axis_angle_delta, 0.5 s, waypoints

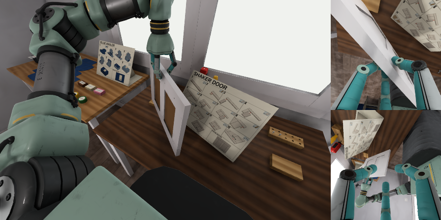R 399 -198 479, 0 57 -82, -98 17 12, 46, tips 0 -31 147, 27 15 147, -27 15 147. L 473 299 345, -1 -1 -100, 73 -68 0, 11, tips 0 22 147, 2 -7 145, -8 -7 142. Base. Head 32 44. Camera 97 44 593, 61 38 -70, 53 -85 0

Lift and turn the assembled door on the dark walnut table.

right position: -0.1 0.0 0.0; rotation: 0.94 -0.35 0.03 0.1; gripper: 4.6; thumb: 0.0 -0.1 -0.1; index: 0.0 0.0 0.0; middle: 0.0 0.0 0.0
left position: 4.0 19.6 -1.6; rotation: -0.04 0.00 -1.00 27.7; gripper: 1.0; thumb: 0.0 -2.5 -1.3; index: -2.2 1.9 -2.1; middle: 1.9 1.3 -1.4
base: 0.0 0.0 0.0
